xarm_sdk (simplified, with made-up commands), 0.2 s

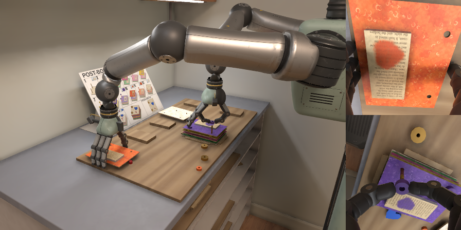R 403 40 958, 0 0 -100, 87 49 0, 15, tips 0 -18 128, 23 91 138, 0 14 130, -23 91 138. L 658 337 890, 0 0 -100, 3 -100 0, 123, tips 0 71 145, 23 -69 147, 0 -70 147, -23 -69 146. Base. Camera 49 948 1373, 47 -80 -37, -86 -51 1
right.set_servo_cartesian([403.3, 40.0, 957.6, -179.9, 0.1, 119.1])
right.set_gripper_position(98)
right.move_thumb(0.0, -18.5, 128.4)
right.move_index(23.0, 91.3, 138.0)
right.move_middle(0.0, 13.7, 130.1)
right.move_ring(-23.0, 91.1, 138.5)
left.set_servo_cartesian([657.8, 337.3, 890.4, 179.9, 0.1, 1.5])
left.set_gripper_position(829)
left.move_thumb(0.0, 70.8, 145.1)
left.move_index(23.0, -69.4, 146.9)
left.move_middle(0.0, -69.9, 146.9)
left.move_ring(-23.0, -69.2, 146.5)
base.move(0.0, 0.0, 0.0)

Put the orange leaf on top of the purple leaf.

right.set_servo_cartesian([403.2, 40.3, 949.8, -179.9, 0.1, 119.1])
right.set_gripper_position(0)
right.move_thumb(0.0, -16.6, 127.7)
right.move_index(23.0, 91.2, 138.1)
right.move_middle(0.0, 11.1, 128.4)
right.move_ring(-23.0, 95.8, 134.6)
left.set_servo_cartesian([657.8, 337.5, 890.4, 179.9, 0.2, 1.5])
left.set_gripper_position(828)
left.move_thumb(0.0, 70.8, 145.0)
left.move_index(23.0, -70.0, 146.9)
left.move_middle(0.0, -70.0, 147.0)
left.move_ring(-23.0, -69.6, 146.2)
base.move(-0.1, 0.0, 0.0)
